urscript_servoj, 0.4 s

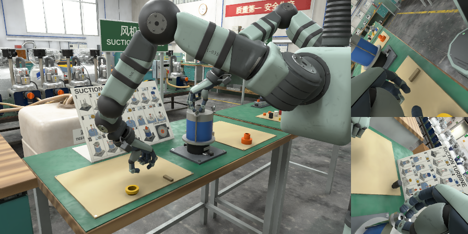R joints 133 8 56 111 34 5 -26, 467 55 196, 4 -2 -100, 76 65 2, 12, tips 13 28 104, 20 52 105, 5 53 106, -8 36 47. L joints 128 38 -16 93 -29 -48 -113, 414 351 57, 0 0 -100, 4 100 0, 15, tips 14 -20 90, 14 -59 92, 6 -37 63, -8 -34 55. Torso joints 744. Base. Camera -165 769 416, 70 -67 -26, -69 -73 1
servoj([2.3146, 0.1338, 0.9780, 1.9366, 0.5946, 0.0823, -0.4548]) # right
rq_move(219) # right
set_thumb([0.013, 0.028, 0.104]) # right
set_index([0.020, 0.052, 0.105]) # right
set_middle([0.005, 0.053, 0.106]) # right
set_ring([-0.008, 0.036, 0.047]) # right
servoj([2.2388, 0.6673, -0.2833, 1.6287, -0.5020, -0.8319, -1.9717]) # left
rq_move(206) # left
set_thumb([0.014, -0.020, 0.090]) # left
set_index([0.014, -0.059, 0.092]) # left
set_middle([0.006, -0.037, 0.063]) # left
set_ring([-0.008, -0.034, 0.055]) # left
set_torso([0.744])
set_base([0.000, 0.000, 0.0000])

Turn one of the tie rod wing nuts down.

servoj([2.3612, 0.2172, 0.9909, 2.0490, 0.5529, 0.2210, -0.4436]) # right
rq_move(191) # right
set_thumb([0.013, 0.023, 0.104]) # right
set_index([0.019, 0.056, 0.105]) # right
set_middle([0.005, 0.056, 0.105]) # right
set_ring([-0.008, 0.034, 0.054]) # right
rq_move(205) # left
set_thumb([0.014, -0.020, 0.091]) # left
set_middle([0.006, -0.037, 0.062]) # left
set_base([0.000, 0.000, 0.0003])
